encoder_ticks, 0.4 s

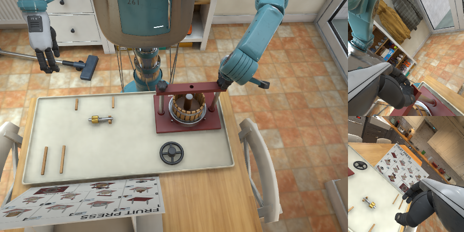R joints 103 69 -76 131 74 -87 61, 422 -269 290, 0 0 -100, 100 0 0, 39, tips 15 20 124, 22 74 126, 4 73 125. L joints 107 27 -109 67 123 -115 -153, 461 243 206, 0 -3 -100, 98 -21 0, 25, tips 14 -26 124, 21 -66 125, 3 -68 125. Torso joints 380. Base. Camera 932 -12 860, -47 10 -88, 10 99 6
3223,2835,1180,3537,2894,1057,2744,39,15,20,124,22,74,126,4,73,125,3264,2360,803,2812,3449,740,306,25,14,-26,124,21,-66,125,3,-68,125,380,0,0,2048

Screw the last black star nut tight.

3223,2835,1190,3536,2899,1052,2741,39,15,19,124,21,74,126,4,73,125,3300,2336,753,2831,3440,741,217,10,15,-49,117,21,-51,120,4,-58,122,377,0,0,2048
